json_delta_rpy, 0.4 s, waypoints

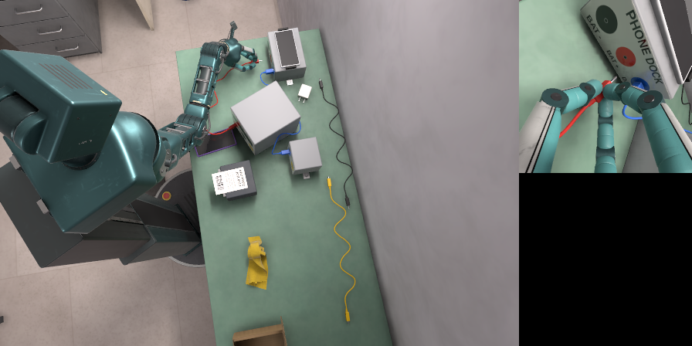R 564 264 58, 63 -33 -70, -10 -93 35, 6, tips 0 -13 155, 5 3 151, -12 7 155. Base. Camera 177 -294 1253, 12 16 -98, 80 -60 0

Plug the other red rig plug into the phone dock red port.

{"arm": {"position": {"x": 5.5, "y": -0.7, "z": 0.5}, "rotation": {"roll": 0.3, "pitch": 0.8, "yaw": 0.5}, "grip": 0.00, "thumb": {"thumb_x": 0.0, "thumb_y": 6.0, "thumb_z": -2.4}, "index": {"index_x": 0.0, "index_y": -0.3, "index_z": 0.0}, "middle": {"middle_x": 8.0, "middle_y": -4.0, "middle_z": -3.1}}}
